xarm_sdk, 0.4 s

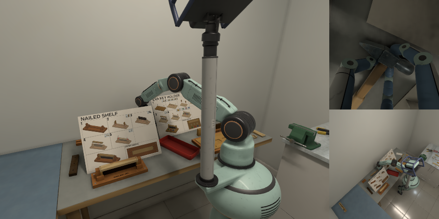R 605 230 15, 6 -6 -100, -100 6 -6, 27, tips 0 -16 145, 34 2 146, -2 13 141. Base. Camera -522 612 634, 84 -41 -35, -43 -90 0
arm.set_servo_cartesian([604.7, 229.9, 15.5, -176.3, -3.4, -93.5])
arm.set_gripper_position(159)
arm.move_thumb(0.0, -16.2, 144.8)
arm.move_index(34.2, 1.7, 145.7)
arm.move_middle(-1.8, 13.2, 141.0)
base.move(0.0, 0.0, 0.0)

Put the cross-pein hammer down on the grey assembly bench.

arm.set_servo_cartesian([604.5, 229.8, 15.8, -176.3, -3.3, -93.5])
arm.set_gripper_position(83)
arm.move_thumb(0.0, -15.2, 144.8)
arm.move_index(33.2, 1.7, 145.7)
arm.move_middle(-0.8, 13.2, 141.0)
base.move(-0.1, 0.0, 0.0)
